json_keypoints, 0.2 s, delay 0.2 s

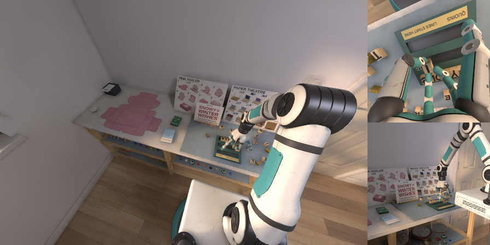R 506 -7 66, -14 0 -99, 94 31 -13, 24, tips 0 -19 147, 95 -31 142, 10 15 146, -14 18 147, -96 -32 141. Base. Camera 15 210 828, 59 19 -78, 30 -95 0
{"arm": {"points": [522.1, -6.3, 185.1, 484.8, -13.6, 69.2, 526.3, -0.1, 63.4], "thumb": [0.0, -19.2, 146.8], "index": [95.2, -30.8, 142.1], "middle": [10.4, 14.8, 145.9], "ring": [-13.7, 18.1, 147.1], "little": [-96.0, -31.6, 141.3]}, "base": [0.0, 0.0, 0.000]}

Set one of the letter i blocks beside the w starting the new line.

{"arm": {"points": [522.2, -2.6, 176.0, 491.9, -11.7, 59.3, 519.1, -2.1, 55.2], "thumb": [0.0, -13.9, 144.5], "index": [95.3, -30.7, 142.1], "middle": [9.4, 14.8, 146.0], "ring": [-9.0, 11.4, 143.9], "little": [-95.0, -30.6, 142.3]}}
